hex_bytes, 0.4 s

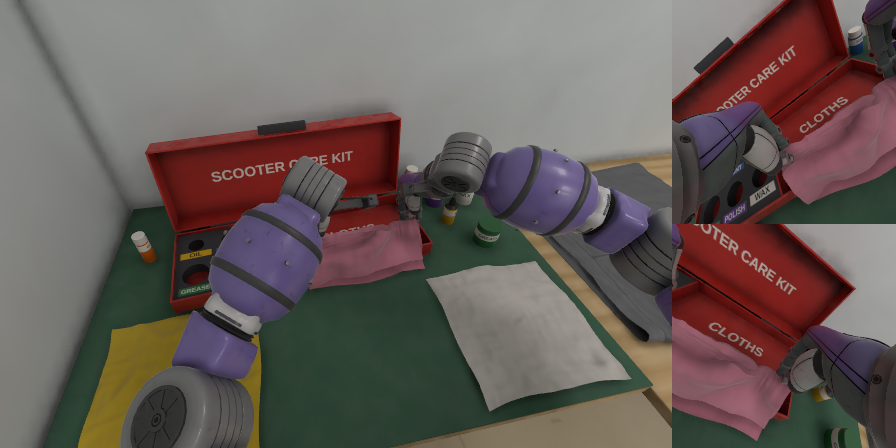R 149 462 517, 1 100 -1, -22 1 97, 0, tips 12 49 120, 20 51 124, 4 54 124, -12 49 122. L -37 462 460, 0 100 -1, 23 -1 -97, 0, tips 17 -39 123, 22 -50 126, 5 -53 126, -13 -47 122. Base. Camera 550, 0 68 73, 100 0 0

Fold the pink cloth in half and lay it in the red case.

81C9298B3800800800FFF8008008008008008008008008008008008007ED6D28B1800800800FFF800800800800800800800800800800800800800800800
